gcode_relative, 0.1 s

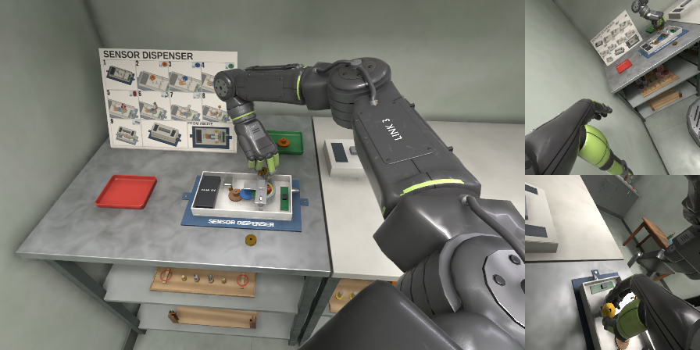R 478 -332 876, 2 0 -100, -100 -2 -2, 21, tips 14 29 124, 24 64 125, 7 64 125, -10 43 56, -22 42 51. L 268 415 1075, 0 0 -100, -85 53 0, 96, tips 15 12 123, 21 -106 124, 4 -106 125, -13 -107 122, -28 -104 102. Base. Head -36 45. Camera 87 -46 1341, 57 -42 -71, -59 -81 0

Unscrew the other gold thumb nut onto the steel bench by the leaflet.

T1 G91 G1 X0.0 Y0.0 Z0.0 A0.6 B0.1 C-11.1 S26.4
T1 M100 (thumb) 0.6 -1.7 -0.1
T1 M100 (index) -0.1 1.5 0.0
T1 M100 (middle) 0.0 2.7 0.1
